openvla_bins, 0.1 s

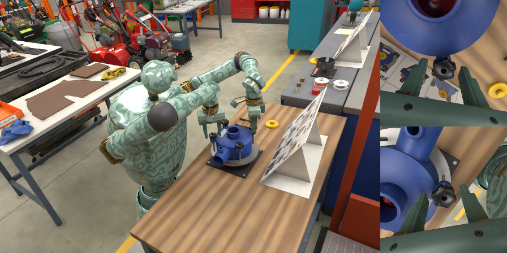R 100 34 1176, 12 81 57, -98 18 -4, 48. L 280 -1 1185, 13 81 57, 10 -58 81, 48. Base. Camera 1717, -13 -81 -57

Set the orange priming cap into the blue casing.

128 128 119 128 129 125 112 130 122 128 124 119 117 112 128 128 128
